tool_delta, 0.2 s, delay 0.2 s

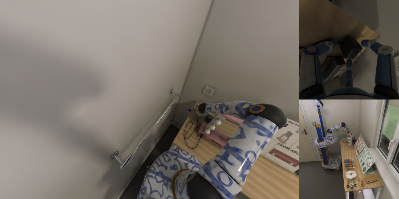R 461 770 498, 36 83 42, 53 -55 65, 69, tips 0 -42 146, 37 21 146, -37 21 147. Base. Head 22 50. Camera 811, 0 76 64, 100 0 0

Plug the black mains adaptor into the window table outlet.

R498500501500500500470t500516500i486492500m515492500 B500500500
